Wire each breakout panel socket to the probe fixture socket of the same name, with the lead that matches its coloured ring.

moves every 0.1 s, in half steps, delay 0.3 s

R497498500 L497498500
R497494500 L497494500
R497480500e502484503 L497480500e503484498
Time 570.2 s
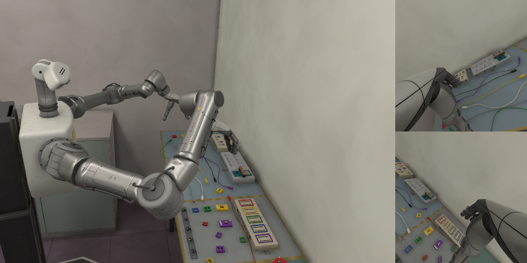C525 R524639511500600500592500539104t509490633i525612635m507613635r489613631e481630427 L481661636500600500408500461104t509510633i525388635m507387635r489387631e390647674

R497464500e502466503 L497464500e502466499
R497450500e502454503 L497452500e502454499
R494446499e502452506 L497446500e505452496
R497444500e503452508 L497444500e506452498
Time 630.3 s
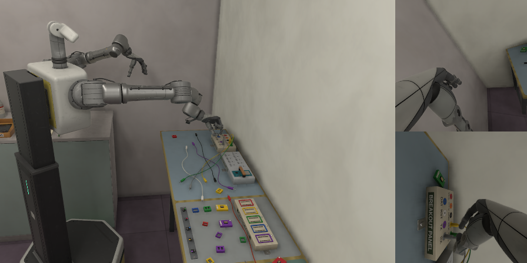C525 R542700680552568449575492566004t517536622i520564623m507548569r489546561e485618615 L411640759500600500429500429104t509510633i525388635m507387635r489387631e313626760

R460486527546514525500
R458496528544514524500m500500502r500500501
R460502527544514524500
R460508524546512525500
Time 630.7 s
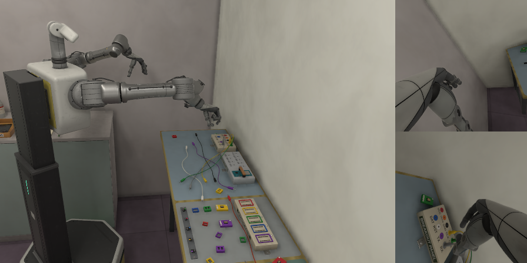C525 R535689686535589470583486554008t517534622i518568623m507547578r489544570e488612606 L411640758500600500429500429104t509510633i525388635m507387635r489387631e313626760

R462512523547512524500
R462516523546514522500
R462524523544514524500
R463534524544512524500
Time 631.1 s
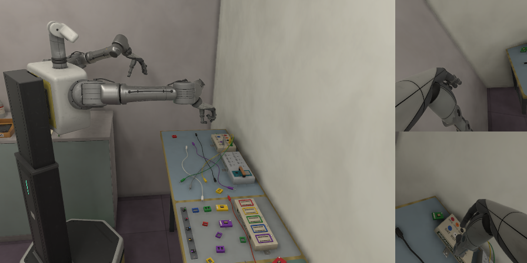C525 R525690693516599499590486541009t517533622i518569623m507547580r489544571e490615599 L411640759500600500429500429104t509510633i525388635m507387635r489387631e313626760

R467544523544512524500
R471554521543512522500
R480560516538512519500
R487564513530510515500
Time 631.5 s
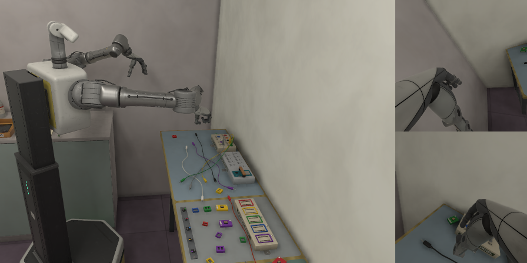C525 R517696700500595532596491527009t517533622i518569623m507547580r489544571e490624593 L411640758500600500429500429104t509510633i525388635m507387635r489387631e313626760

R492560509520506509500
R495552507511502504500
R497530502
hold
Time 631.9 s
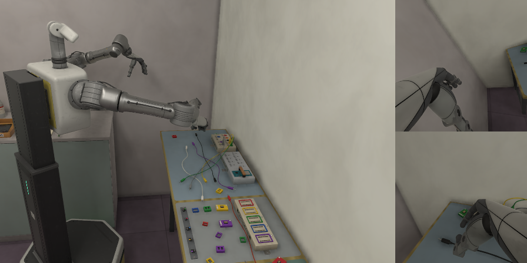C525 R512708706491582557599499517009t517533622i518569623m507547580r489544571e488638590 L411640758500600500429500429104t509510633i525388635m507387635r489387631e313626760

hold
hold
R497506515
R495514532
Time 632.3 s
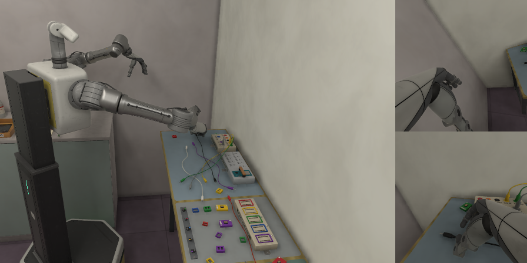C525 R511715707490579561599500516009t517533622i518569623m507547580r489544571e487644590 L411640758500600500429500429104t509510633i525388635m507387635r489387631e313626760

R493520539
R493522536
R493520523
R496516511
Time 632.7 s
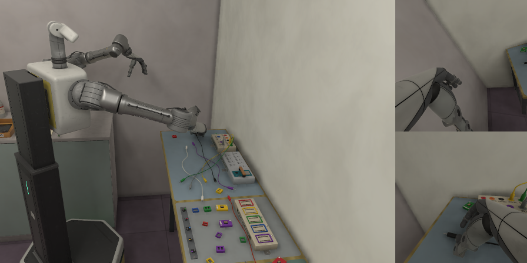C525 R511717712490579561599500516009t517533622i518569623m507547580r489544571e486646594 L411640758500600500429500429104t509510633i525388635m507387635r489387631e313626760

R497512502
R497508500
R499504498
Rt500500501
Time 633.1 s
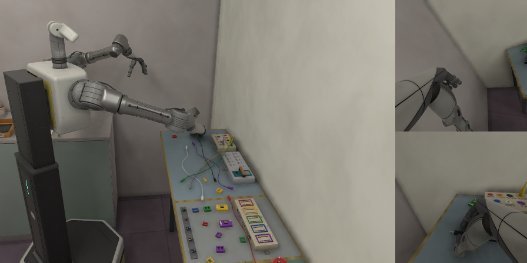C525 R510722717490579561599500516009t517533622i518569623m507547580r489544571e483649600 L411640758500600500429500429104t509510633i525388635m507387635r489387631e313626760

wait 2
Rt500502501i500497501
Rt500504501i500496501
Ri500495500
Rt501505500i501494500
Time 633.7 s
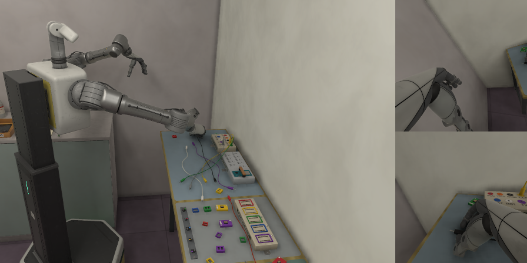C525 R510723717490579561599500516008t517533622i518568623m507547580r489544571e483650601 L411640758500600500429500429104t509510633i525388635m507387635r489387631e313626760

Rt501505500i501495500
Rt501505500i501495500
R499502498t500503499i500496498
Rt501512495i502488493m500500498r500500498
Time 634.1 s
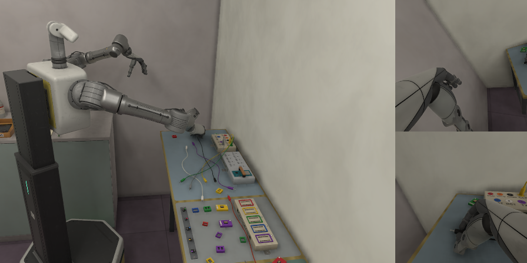C525 R510723717490579561599500516001t517537622i519562624m507547580r489544571e483650601 L411640758500600500429500429104t509510633i525388635m507387635r489387631e313626760

Rt502520490i504480487m500500496r500500497
Rt502523490i504479487r500500497
R499496498t502523490m500500497r500500497
R499488498t502523490m500500497r500500497
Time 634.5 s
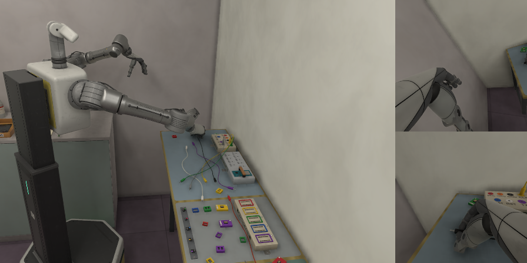C525 R510723717490579561599500516000t518539622i519560623m507547579r489544570e483650601 L411640758500600500429500429104t509510633i525388635m507387635r489387631e313626760

R499478498t502520491i503481488m500500497r500500497
R499470498t501514494i502486492m500500497r500501497
R498466497t501509497i501491496m500500497r500501497
R499466498t501509497m500500497r500501497
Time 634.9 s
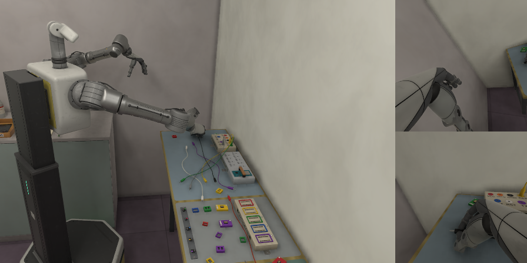C525 R510721717490579561599500516000t518540622i520560623m507547574r489544566e483650601 L411640759500600500429500429104t509510633i525388635m507387635r489387631e313626760

R499474498t501509497m500500497r500501497
Rt501510496m500501498r500501498
hold
Rt501510496m500501499r500501500
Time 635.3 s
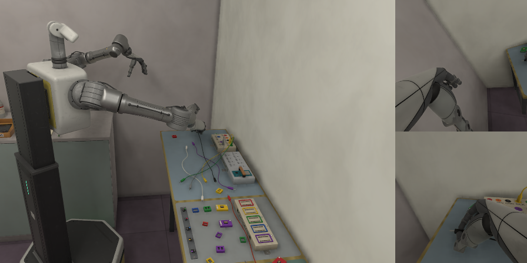C525 R510715717490579561599500516000t518539622i520560624m507547570r489545562e485646600 L411640758500600500429500429104t509510633i525388635m507387635r489387631e313626760

hold
R503482495495498497500
R514452492485496491500
R523430487473492486500t501511496i501489494
R529426482464488480500t501511496
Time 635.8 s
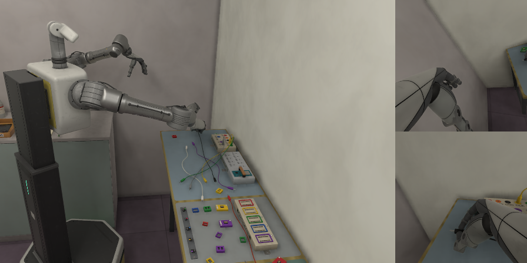C525 R510714717490579561599500516000t518540622i520560624m507548568r489546560e485645599 L411640758500600500429500429104t509510633i525388635m507387635r489387631e313626760

R538430477457488478500t501513495i502487493
R543442476453486476500t502516494i503485492
R545452477452486475500t502518492i504483490
R547462476453486473500t502520491i504481488
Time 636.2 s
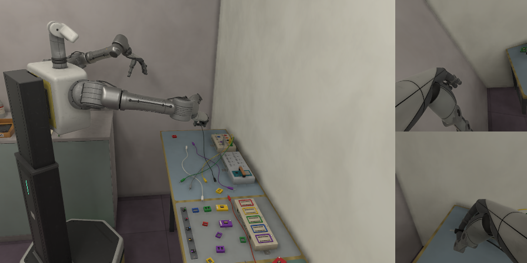C525 R515702713496589545597493522000t518539622i519560623m507548568r489546561e488633601 L411640758500600500429500429104t509510633i525388635m507387635r489387631e313626760

R547470473453486473500t502518492i504483490m500501499
R547476473452486475500t502520491i504481489
R547482473452486475500t503522490i505479487
R549486471453486473500t503522490
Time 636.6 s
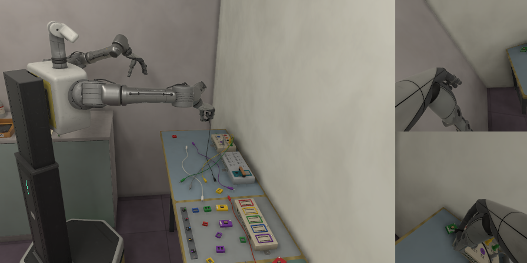C525 R526693707511599512592486536000t518540622i519560623m507548568r489546561e487620608 L411640759500600500429500429104t509510633i525388635m507387635r489387631e313626760

R552490469453488473500t503522490
R555492466453488473500t503522490
R559506461454486475500t502522490
R563520460457486475500t502522490
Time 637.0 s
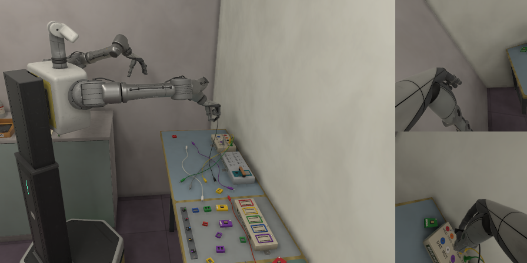C525 R538689700530593479585484551000t518540622i519560623m507549567r489546561e485614615 L411640759500600500429500429104t509510633i525388635m507387635r489387631e313626760

R555542464464488477500t502522490
R537568473475492484500t502522489
R520572484485494491500t502522489
R507556492t502522490
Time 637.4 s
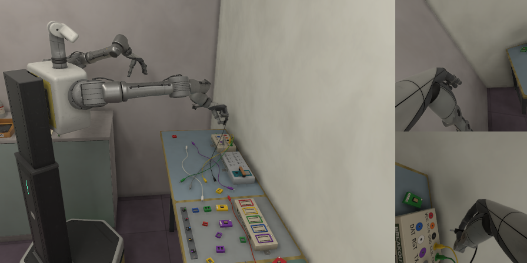C525 R554690690551571452575490565000t518540622i519560623m507549567r489546561e481618624 L411640758500600500429500429104t509510633i525388635m507387635r489387631e313626760

R498536497t502522490
R495522497502500499500t502520491i504481489
R495514497t501515494i503486493r500501499
Rt501510496i502491495
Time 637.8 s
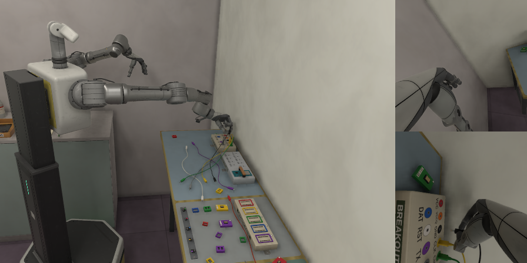C525 R558703687556563447573493568000t518540622i519560623m507549567r489546561e478627628 L411640759500600500429500429104t509510633i525388635m507387635r489387631e313626760

Rt500510496
Rt501510496i499491495
Rt501510496
hold
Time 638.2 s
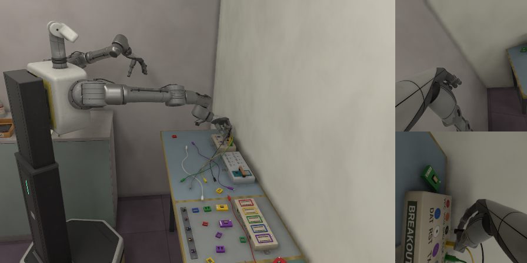C525 R558706687557563447573492568000t518540622i522560624m507549567r489547560e477629629 L411640759500600500429500429104t509510633i525388635m507387635r489387631e313626760

hold
R499496496
hold
hold
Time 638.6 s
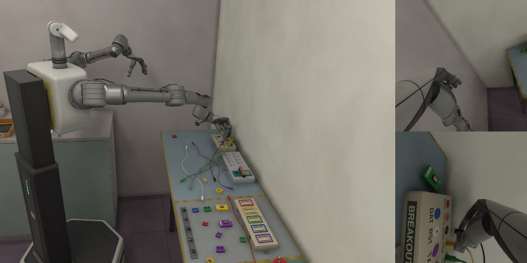C525 R558706687557563447573492568000t518539622i519560623m507549567r489547560e477629629 L411640758500600500429500429104t509510633i525388635m507387635r489387631e313626760

hold
R496502498497494500500
R496504498497488500500
R496506498497490500500
R498506497
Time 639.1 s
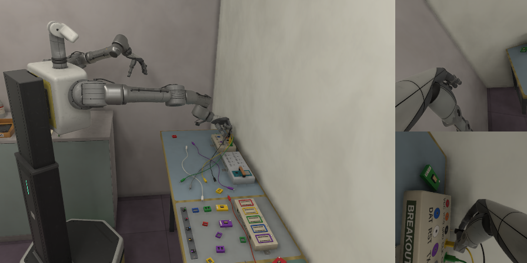C525 R558706687557563447572492569000t518539622i519560623m507549567r489547560e478629628 L411640759500600500429500429104t509510633i525388635m507387635r489387631e313626760

R498506497
R496506498
R496506498
R498506497
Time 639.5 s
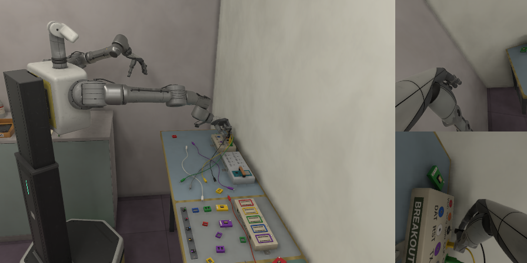C525 R558708687560562449568493573000t518539622i519560623m507549567r489547560e478629627 L411640758500600500429500429104t509510633i525388635m507387635r489387631e313626760

hold
Rt501511496i502490495r500499501
R499500496t501514495i502488494
Rt502516494i503485492
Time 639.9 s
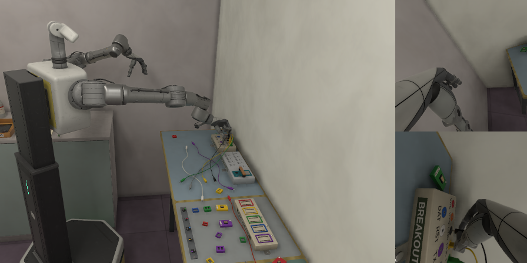C525 R558709687560562449569493573000t518539622i519560623m507549567r489547560e478630628 L411640759500600500429500429104t509510633i525388635m507387635r489387631e313626760

R499502496t502519492i504482490m500500501
R499506496503500500500t502521490i504480488
R501512494503500498500t502522489i504480487
R502514493505500496500t502522489
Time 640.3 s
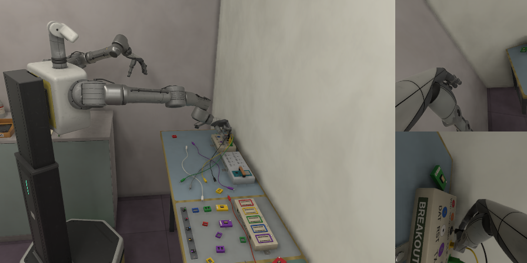C525 R558709687560562449568493573000t518540622i519560623m507549567r489546560e478630628 L411640759500600500429500429104t509510633i525388635m507387635r489387631e313626760

R499516493505498496500t502522490
R499520493t502522491
R502524493t502522491
Rt502522491
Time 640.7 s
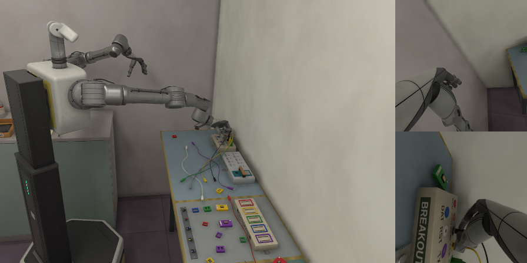C525 R558711687561562451568491572000t518540621i520560623m507549568r489546561e478631628 L411640758500600500429500429104t509510633i525388635m507387635r489387631e313626760

R503518495t502522491
Rt502522490
R502512493t502522490i503480488
Rt502522491
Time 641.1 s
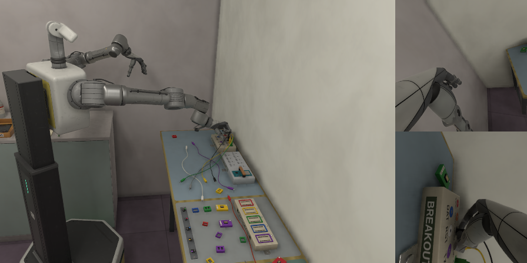C525 R558713687562562452568489573000t518540621i520560623m507549568r489546561e477633628 L410640758500600500429500429104t509510633i525388635m507387635r489387631e313626760

Rt502522491
Rt502522491
R501514494t502522491
R501516494t502522491
Rt502522491
Rt502522491
R499506498497500502500t502522491i503481489
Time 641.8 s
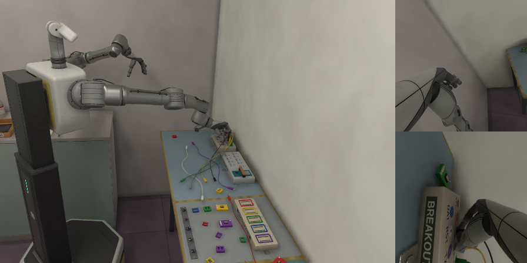C525 R558713687562562452568489573000t518540621i520559622m507549568r489546561e477633628 L410640758500600500429500429104t509510633i525388635m507387635r489387631e313626760

R497498500494500505500t502522491
R496494501495500504500t503522490
R494492499t503523490
R496492498498500501500t503523489
